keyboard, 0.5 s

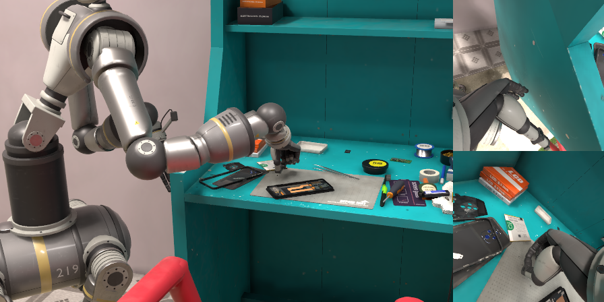R 121 645 1630, 0 100 0, 45 0 89, 0, tips 14 35 90, 16 44 91, 6 37 57, -8 35 51, -18 34 46. L -156 680 1697, 25 41 -88, -31 -83 -47, 81, tips 13 10 103, 18 -89 104, 3 -89 105, -11 -90 102, -24 -88 86. Camera 1407, -1 34 94, 100 3 0

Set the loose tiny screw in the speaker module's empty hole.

R> a2 f4 w1
